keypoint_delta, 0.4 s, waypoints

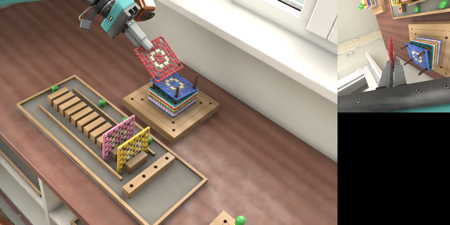R 8 576 815, 73 51 -47, -38 86 35, 5. Camera 1593, 8 70 71, 99 -11 0

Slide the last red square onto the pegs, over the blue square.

R526582534515429488528425475
